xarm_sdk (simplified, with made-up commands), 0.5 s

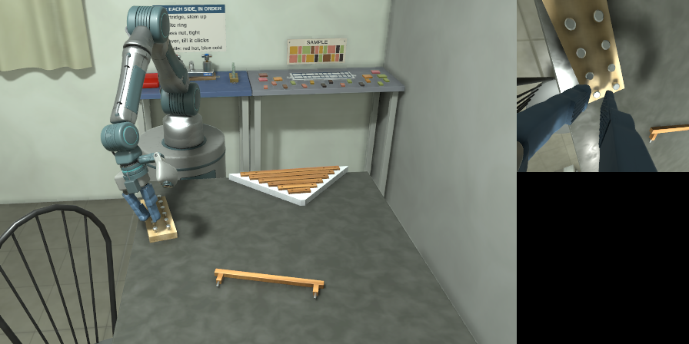R 523 -282 822, 21 21 -95, 67 68 30, 19. Base. Camera 1700 -596 1584, -78 43 -46, 48 88 0
arm.set_servo_cartesian([522.7, -282.2, 821.6, 162.7, -0.1, 135.6])
arm.set_gripper_position(179)
base.move(0.0, 0.0, 0.0)

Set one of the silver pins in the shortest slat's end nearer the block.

arm.set_servo_cartesian([535.1, -288.9, 814.3, 165.6, -0.1, 139.9])
base.move(0.0, -0.1, 0.0)
